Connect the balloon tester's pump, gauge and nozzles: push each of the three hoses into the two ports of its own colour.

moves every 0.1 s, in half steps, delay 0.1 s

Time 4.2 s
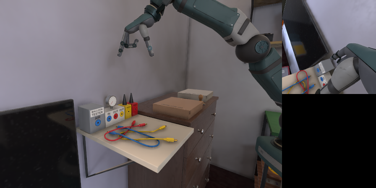C511 R493489382500600499400500507072t515488623i516605624m506544574e597485383

R500500500 B500500587
B500500585
B500500581
B500500577
B500500573
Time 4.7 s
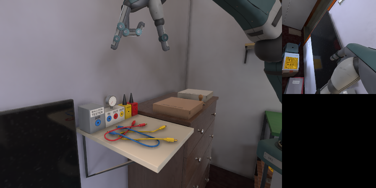C511 R499489331500600499403500477072t515488623i516605624m506544574e599485362

B500500568
R500500500 B500500562
R499500502 B500500555
B500500548
B500500541
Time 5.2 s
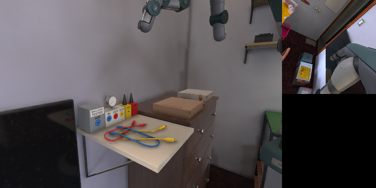C511 R514489296500600500410500455072t515488623i516605624m506544574e604485347

R499500502 B500500533
B500500524
B500500515
R499500502
B505500494
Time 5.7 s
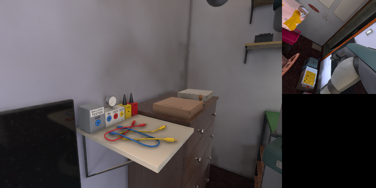C511 R522489282500600500415500447072t515488623i516605624m506544574e607485341

B516500477
R496500500 B529499459
R491504500 B539498444
B546497434
B550497430
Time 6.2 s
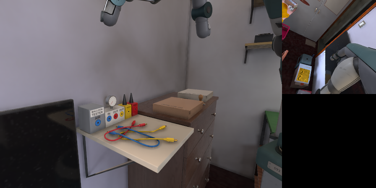C511 R500489295500600500409500458072t515488623i516605624m506544574e595485342

B551497430
B548497434
B541498442
B531498456
B519499473
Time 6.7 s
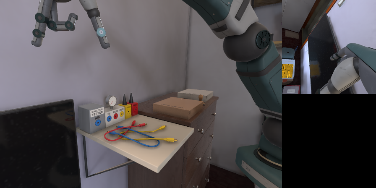C511 R464489325500600500402500480072t515488623i516605624m506544574e567485349

R504498500 B508499489
R505498498
hold
hold
hold
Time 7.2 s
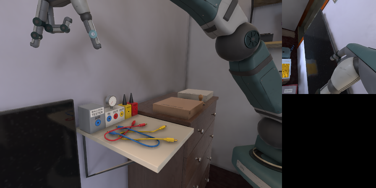C511 R460489329500600500401500483072t515488623i516605624m506544574e562485351

hold
hold
hold
R505508509504498502500t500508501i500493501
R509516518507494504500t500512501i500489501
R519528534512488508500t500513501i500486500
